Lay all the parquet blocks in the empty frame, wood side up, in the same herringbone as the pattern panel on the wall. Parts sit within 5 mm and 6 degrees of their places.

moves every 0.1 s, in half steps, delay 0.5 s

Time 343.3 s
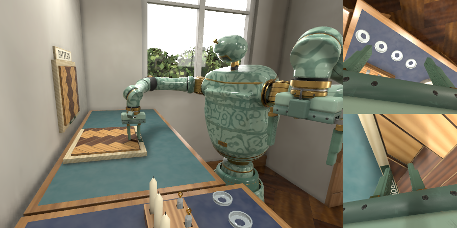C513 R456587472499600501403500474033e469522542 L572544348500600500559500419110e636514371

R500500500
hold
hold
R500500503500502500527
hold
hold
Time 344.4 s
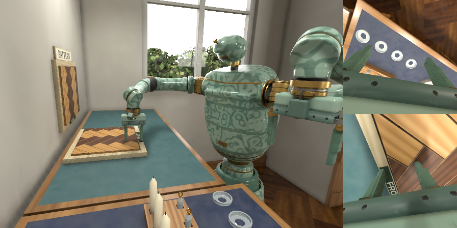C513 R456588473499600501403500475060e469523543 L572544348500600500559500419110e636514371

R524454518
R537440531
R550420540500498500500
R558410546
R556414545498500499500
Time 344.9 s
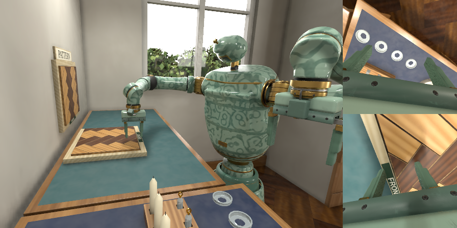C513 R456583473499600501403499475060e469521543 L572544348500600500559500419110e636514371

R545432537
R532452527
R517474513
hold
hold
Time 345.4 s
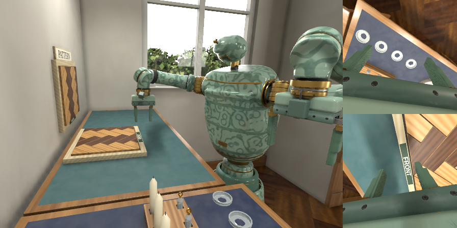C513 R468564482499600500403499474060e470512553 L572544348500600500559500419110e636514371

hold
hold
hold
hold
hold
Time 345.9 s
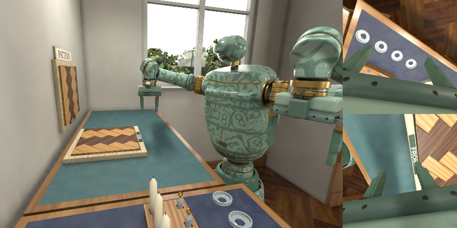C513 R473555486500600500403499475060e472507559 L572544348500600500559500419110e636514371

hold
hold
hold
hold
hold
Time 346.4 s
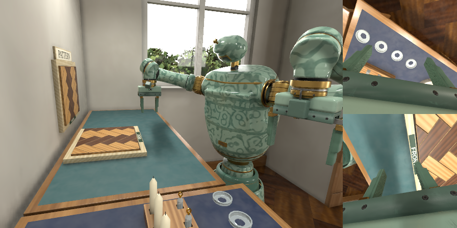C513 R473555486500600500403500475060e472507559 L572544348500600500559500419110e636514371

hold
hold
hold
hold
hold
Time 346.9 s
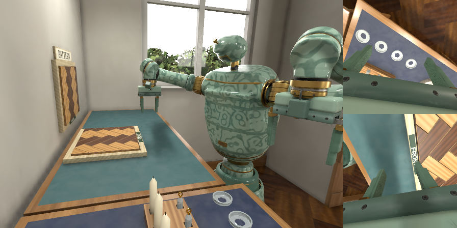C513 R473555486500600500403500475060e472507559 L572544348500600500559500419110e636514371

done
